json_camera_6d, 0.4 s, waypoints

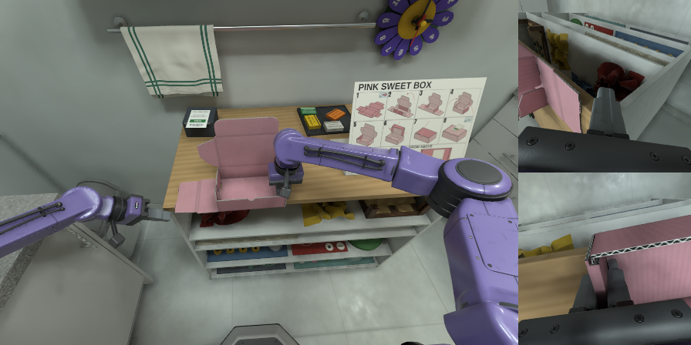R 73 61 705, -1 60 80, -100 6 -6, 13. L -288 135 678, 64 27 72, -76 41 51, 0. Base. Camera 1440, 0 -65 -76
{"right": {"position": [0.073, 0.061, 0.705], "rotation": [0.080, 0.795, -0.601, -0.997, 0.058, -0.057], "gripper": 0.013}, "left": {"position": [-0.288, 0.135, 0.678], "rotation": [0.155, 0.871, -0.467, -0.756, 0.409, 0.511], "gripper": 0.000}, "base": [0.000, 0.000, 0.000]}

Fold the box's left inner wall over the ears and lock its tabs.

{"right": {"position": [0.075, 0.067, 0.716], "rotation": [0.077, 0.790, -0.608, -0.997, 0.056, -0.052], "gripper": 0.009}, "left": {"position": [-0.254, 0.110, 0.659], "rotation": [0.171, 0.861, -0.479, -0.727, 0.438, 0.528], "gripper": 0.000}, "base": [0.000, 0.000, 0.000]}
